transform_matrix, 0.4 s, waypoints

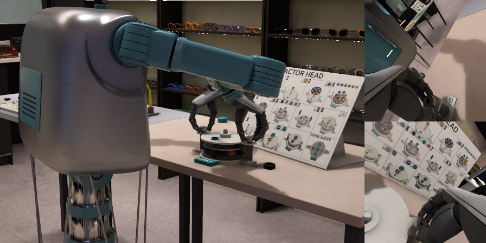R 460 -157 947, 0 0 -100, 94 -33 -1, 22, tips 16 27 125, 24 64 125, 6 64 124. L 418 31 945, 0 -1 -100, 96 -26 0, 21, tips 16 -27 124, 24 -64 125, 6 -63 125. Base. Camera -569 -1442 1340, 51 83 -21, 85 -52 0
right matrix: 0.335 0.942 -0.004 0.460 0.942 -0.335 0.005 -0.157 0.003 -0.005 -1.000 0.947; gripper: 0.022; thumb: 0.016 0.027 0.125; index: 0.024 0.064 0.125; middle: 0.006 0.064 0.124
left matrix: 0.262 0.965 -0.004 0.418 0.965 -0.262 -0.009 0.031 -0.010 -0.001 -1.000 0.945; gripper: 0.021; thumb: 0.016 -0.027 0.124; index: 0.024 -0.064 0.125; middle: 0.006 -0.063 0.125
base: 0.000 0.000 0.000

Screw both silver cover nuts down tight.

right matrix: -0.244 0.970 -0.003 0.460 0.970 0.244 -0.005 -0.157 -0.004 -0.004 -1.000 0.946; gripper: 0.029; thumb: 0.016 0.024 0.123; index: 0.024 0.069 0.125; middle: 0.006 0.067 0.124
left matrix: -0.317 0.948 0.001 0.418 0.948 0.317 -0.009 0.031 -0.009 -0.002 -1.000 0.945; gripper: 0.032; thumb: 0.015 -0.023 0.124; index: 0.024 -0.070 0.125; middle: 0.006 -0.070 0.125
